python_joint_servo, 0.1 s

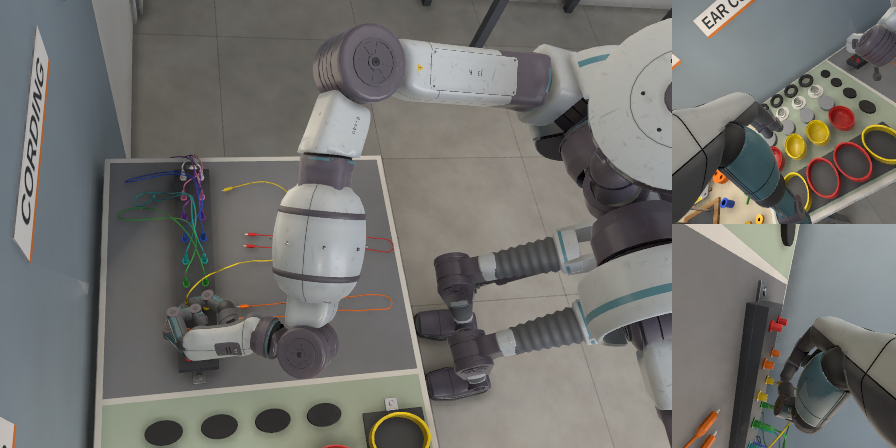R joints 139 -1 -122 91 -140 95 -129, 838 77 52, 41 -82 -40, 90 44 2, 0, tips 24 47 134, 28 68 136, 9 56 80. L joints 4 69 76 133 89 -100 22, 435 518 253, 0 0 -100, -100 0 0, 119, tips 21 14 152, 30 -130 154, 6 -130 154. Torso joints 281. Base. Camera 805 437 1068, -22 -44 -87, -98 11 19
right.servo_j([2.435, -0.011, -2.127, 1.584, -2.446, 1.655, -2.252])
right.gripper.move(0.000)
right.move_thumb(0.024, 0.047, 0.134)
right.move_index(0.028, 0.068, 0.136)
right.move_middle(0.009, 0.056, 0.080)
left.servo_j([0.077, 1.199, 1.335, 2.315, 1.549, -1.743, 0.387])
left.gripper.move(0.119)
left.move_thumb(0.021, 0.014, 0.152)
left.move_index(0.030, -0.130, 0.154)
left.move_middle(0.006, -0.130, 0.154)
torso.move(0.281)
base.move(0.000, 0.000, 0.000)

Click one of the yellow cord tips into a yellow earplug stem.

right.gripper.move(0.001)
right.move_thumb(0.026, 0.056, 0.129)
right.move_index(0.030, 0.059, 0.131)
right.move_middle(0.009, 0.056, 0.081)
